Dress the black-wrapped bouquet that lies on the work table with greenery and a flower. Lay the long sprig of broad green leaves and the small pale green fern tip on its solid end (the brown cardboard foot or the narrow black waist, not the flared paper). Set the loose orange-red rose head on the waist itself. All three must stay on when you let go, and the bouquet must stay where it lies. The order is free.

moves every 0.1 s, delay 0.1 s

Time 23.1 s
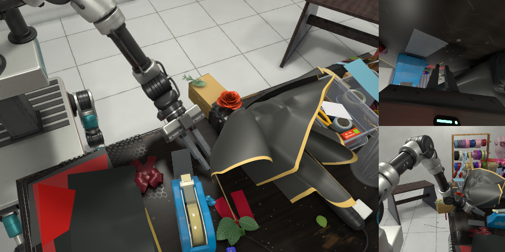C554 R519698357557555439575495566016e430587412

R509508491
R505506495
hold
hold
R500500500500500500497
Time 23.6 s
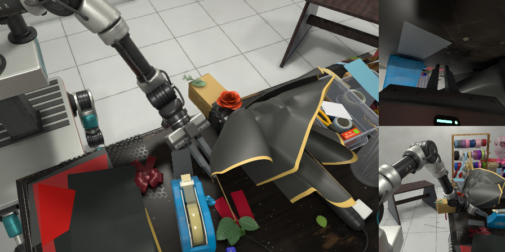C554 R523702353558555440574495567016e431592410

hold
R500500500500500500497
hold
R500500500500500500497
hold
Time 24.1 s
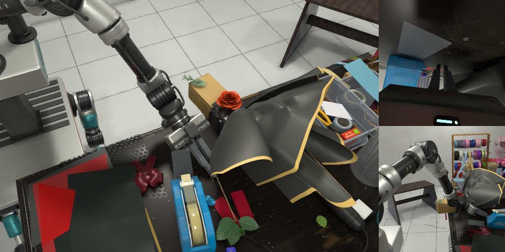C554 R523702353558555440574495567010e431592410

R500500500500500500497
hold
hold
hold
R491497502498499502500
R483494504497498503508
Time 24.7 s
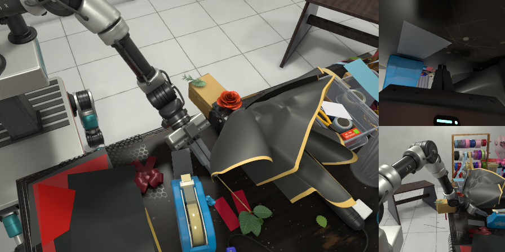C554 R523702353559555440574495567002e431592410

R476491506495497505500
R473491508495496506500
R470491511494495507500e492479514
R467492514494494507500
R466492519493493507500
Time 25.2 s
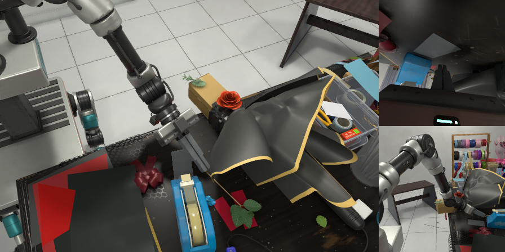C554 R513699356558555439570504571003e429584412

R466494521493492507500
R467496525493491507500
R469498526492491506500e493486505
R472500529491491505500
R476503532489493503500
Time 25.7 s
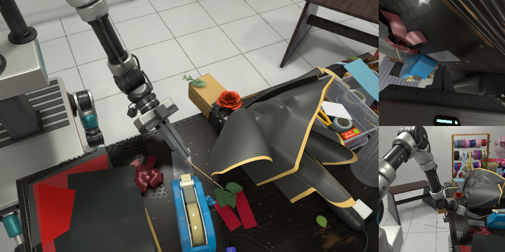C554 R499696365560554441560518578003e425576417

R481504535490496503500
R485505537491500502500
R487502537494505503500
R486499538495509504500
R482494538497513506500
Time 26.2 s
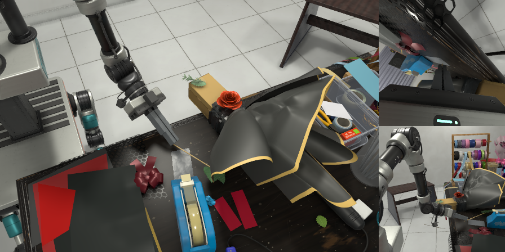C554 R490697379561548437556531577003e425578427

R477489537498516507500e488492532
R475485537499517507500e487489528
R476481538500516505500e487488523
R481478542502514499500
R487475548504511492500
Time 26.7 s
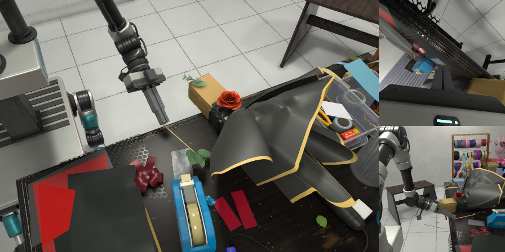C554 R481693395542550424567539563003e420575439

R494473553505508486500
R497474556505504484500
R502476560506500482500
R505479563507496482500
R509480565507494482500
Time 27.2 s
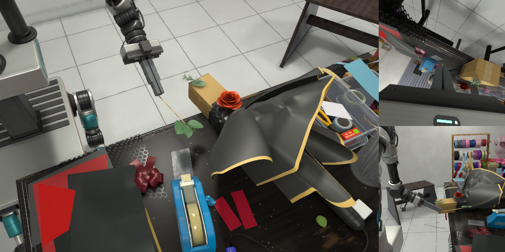C554 R477682417543549424579521558003e413569447

R512482565507493482500
R523485562505494485500
R533489555504495489500
R542496544
R544501533502498498500
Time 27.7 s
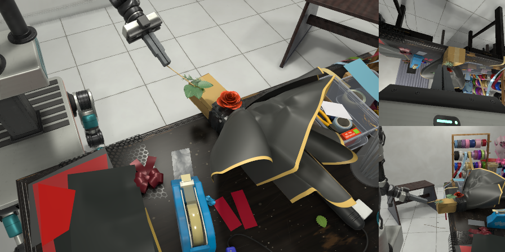C554 R484675444559544433576497565003e407570457

R537507521503499501500
R528510512505499503500
R516509506
hold
hold
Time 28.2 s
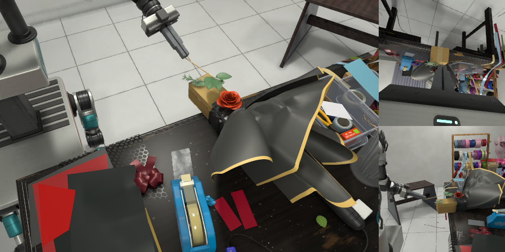C554 R498677454560548436575495566003e412578459

hold
hold
R498505501502500501500
R497510502503500503500
R496514502504500504500
R496514502504500504522
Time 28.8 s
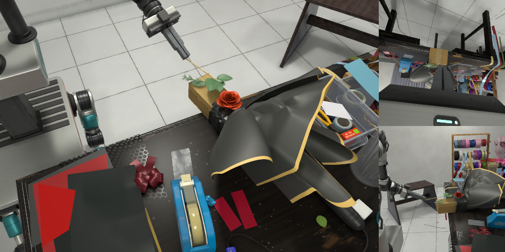C554 R498679454559550437575494566003e412578458

R497510502
hold
hold
hold
hold
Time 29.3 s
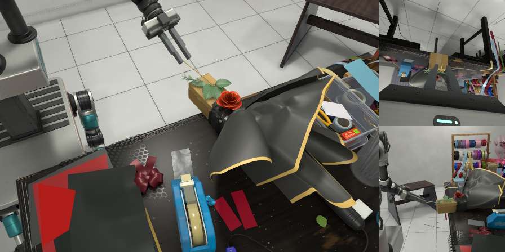C554 R497682455557554439575495566025e413579457

R500498500
R497491503
R494482506500500500509
R491468509
R490456508500500500527
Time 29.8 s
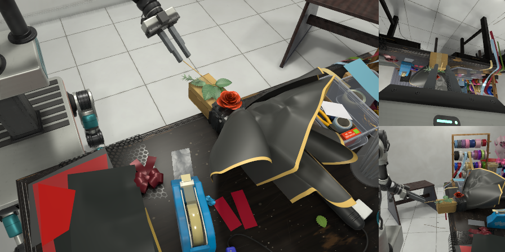C554 R496680455558554439575495566025e412577457

R491450503
R494449499500501500508
R496458496
R498468497
R499482498500500500500
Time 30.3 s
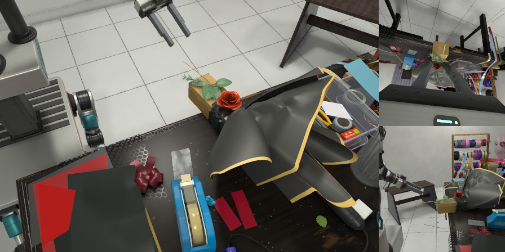C554 R493661457557554439575494566060e405564453

hold
hold
hold
R500500500
hold
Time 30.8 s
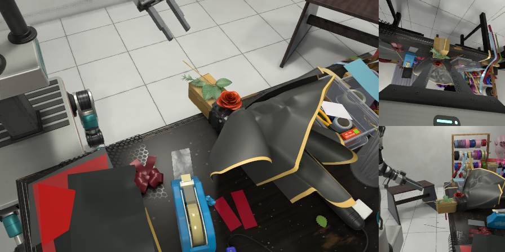C554 R492656456557554439575494566060e404561452

hold
hold
hold
hold
hold
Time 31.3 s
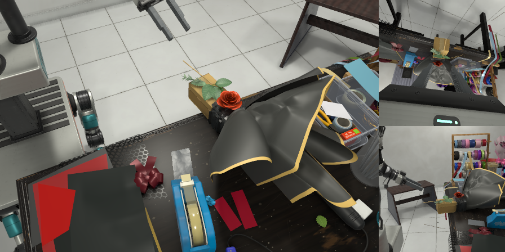C554 R492656456557554439575494566060e404562452

done
